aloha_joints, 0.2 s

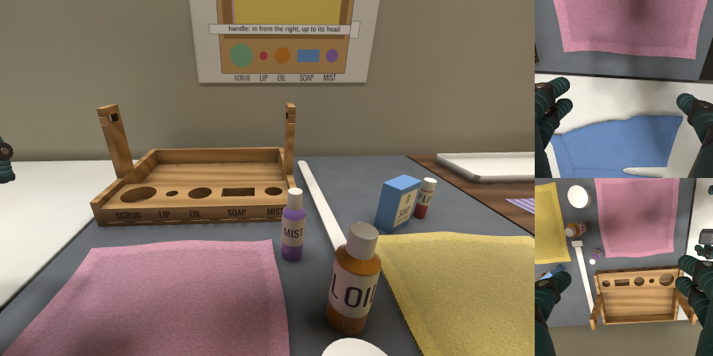R joints 122 37 -57 101 110 -107 14, 370 23 1104, 0 0 -100, 13 99 0, 105, tips 0 -62 146, 12 60 147, -12 60 147. L joints 94 80 -69 133 -87 85 -110, 370 215 910, 1 1 -100, -100 9 -1, 105, tips 0 62 146, 12 -60 147, -12 -60 147. Torso joints 430. Base. Head -9 26. Camera 194 -14 997, 89 -14 -43, -15 -99 0
[1.638, 1.397, -1.208, 2.327, -1.513, 1.475, -1.922, 0.83, 0.000, 0.062, 0.146, 0.012, -0.060, 0.147, -0.012, -0.060, 0.147, 2.136, 0.639, -0.995, 1.761, 1.925, -1.864, 0.245, 0.83, 0.000, -0.062, 0.146, 0.012, 0.060, 0.147, -0.012, 0.060, 0.147, 0.430, 0.000, 0.000, 0.000, -0.151, 0.450]

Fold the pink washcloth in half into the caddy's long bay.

[1.630, 1.377, -1.217, 2.325, -1.533, 1.470, -1.907, 0.71, 0.000, 0.056, 0.146, 0.012, -0.049, 0.147, -0.012, -0.049, 0.147, 2.150, 0.685, -1.101, 1.825, 1.936, -1.755, 0.385, 0.71, 0.000, -0.056, 0.146, 0.012, 0.049, 0.147, -0.012, 0.049, 0.147, 0.431, 0.000, 0.000, 0.000, -0.148, 0.450]
